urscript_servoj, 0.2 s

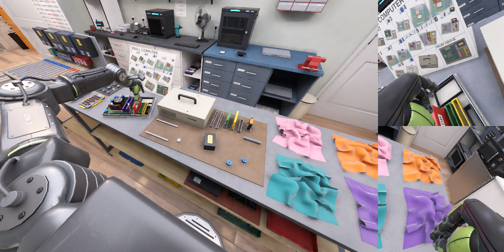R joints 131 105 -113 129 -119 90 -124, 348 -468 219, 0 0 -100, 82 -57 0, 0, tips 14 43 123, 24 50 125, 6 51 126, -10 41 60, -21 40 55. L joints 101 77 -113 72 80 -44 27, 520 600 123, 1 -1 -100, -91 -42 -1, 73, tips 15 13 123, 15 -105 124, 6 -44 73, -10 -41 63, -22 -39 57. Torso joints 464. Base. Head 28 48. Camera 91 38 572, 59 31 -74, 47 -88 0
servoj([2.2892, 1.8263, -1.9691, 2.2552, -2.0688, 1.5682, -2.1600]) # right
rq_move(255) # right
set_thumb([0.014, 0.043, 0.123]) # right
set_index([0.024, 0.050, 0.125]) # right
set_middle([0.006, 0.051, 0.126]) # right
set_ring([-0.010, 0.041, 0.060]) # right
set_little([-0.021, 0.040, 0.055]) # right
servoj([1.7566, 1.3389, -1.9653, 1.2613, 1.4011, -0.7725, 0.4768]) # left
rq_move(62) # left
set_thumb([0.015, 0.013, 0.123]) # left
set_index([0.015, -0.105, 0.124]) # left
set_middle([0.006, -0.044, 0.073]) # left
set_ring([-0.010, -0.041, 0.063]) # left
set_little([-0.022, -0.039, 0.057]) # left
set_torso([0.464])
set_base([0.000, 0.000, 0.0000])
set_head([0.4896, 0.8366])

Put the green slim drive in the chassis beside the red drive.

set_thumb([0.016, 0.046, 0.123]) # right
set_index([0.024, 0.049, 0.125]) # right
set_middle([0.005, 0.049, 0.124]) # right
set_ring([-0.010, 0.042, 0.060]) # right
set_little([-0.021, 0.041, 0.054]) # right
servoj([1.7561, 1.3390, -1.9651, 1.2607, 1.4024, -0.7719, 0.4752]) # left
rq_move(64) # left
set_thumb([0.014, 0.012, 0.123]) # left
set_index([0.015, -0.106, 0.124]) # left
set_ring([-0.010, -0.041, 0.065]) # left
set_little([-0.021, -0.039, 0.059]) # left
set_base([0.000, 0.000, 0.0001])
